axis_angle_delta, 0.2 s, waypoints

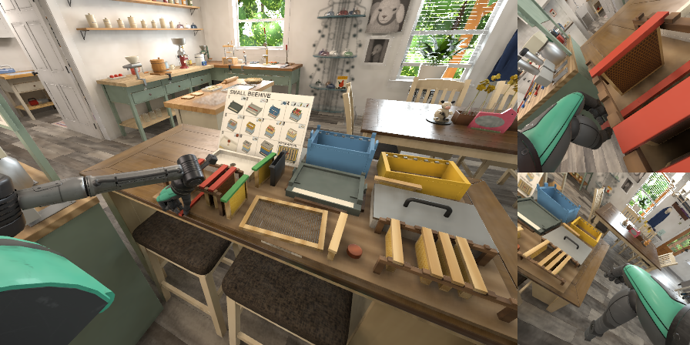R 369 -399 1267, -1 0 -100, 100 0 -1, 96, tips 15 -12 123, 21 106 124, 4 106 125, -13 107 122, -28 104 102. L 423 481 937, 0 -1 -100, -3 -100 1, 11, tips 16 -35 124, 24 -61 125, 6 -60 125, -10 -41 58, -22 -41 52. Base. Head 26 32. Camera 100 39 1410, 74 37 -56, 44 -90 -2

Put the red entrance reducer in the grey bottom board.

right position: 0.0 0.0 0.0; thumb: 0.0 0.0 0.0
left position: -1.5 0.1 0.1; rotation: -0.55 0.83 -0.10 0.1; gripper: 0.0; thumb: 0.0 -0.4 -0.1; index: 0.0 0.2 -0.1; middle: 0.0 0.3 -0.1; ring: 0.0 0.0 0.0; little: 0.0 0.0 0.0
base: 0.0 0.0 0.0
